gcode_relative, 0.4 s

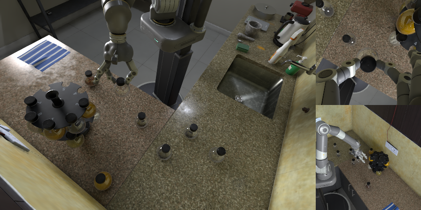R 454 215 270, 16 20 -97, 76 -65 -1, 33, tips 0 -30 175, 30 99 175, 0 26 177, -30 101 174. Camera 659 682 840, -39 -39 -83, -80 59 10

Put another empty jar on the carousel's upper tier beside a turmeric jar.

G91 G1 X78.1 Y-51.7 Z0.3 A-0.2 B-0.1 C-15.0 S18.3
